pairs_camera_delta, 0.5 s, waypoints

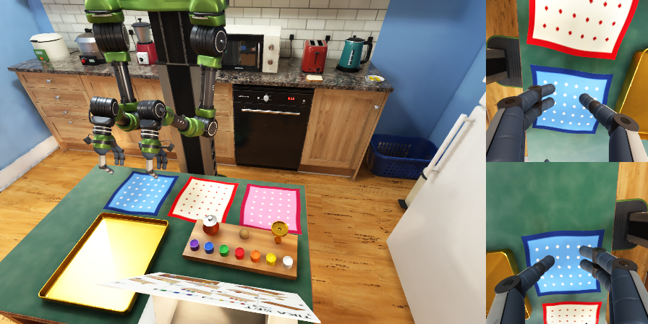R -516 17 956, 0 77 64, 16 -63 76, 37, tips 0 -27 145, 12 27 147, -12 27 147. L -332 33 932, 1 77 64, -14 63 -76, 36, tips 0 27 145, 12 -26 147, -12 -26 147. Base. Camera 1534, 0 -78 -63

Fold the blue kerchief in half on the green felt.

R: position x=-7 y=+62 z=+43 rotation rx=-0.4 ry=-0.2 rz=+0.2 grip=-1 thumb thumb_x=+0 thumb_y=-1 thumb_z=+0 index index_x=+0 index_y=+1 index_z=+0 middle middle_x=+0 middle_y=+0 middle_z=+0 | L: position x=-2 y=+65 z=+41 rotation rx=-0.4 ry=-0.3 rz=-0.1 grip=-1 thumb thumb_x=+0 thumb_y=+0 thumb_z=+0 index index_x=+0 index_y=+0 index_z=+0 middle middle_x=+0 middle_y=+0 middle_z=+0 | base forward=+0 left=+0 turn_left=+0.0
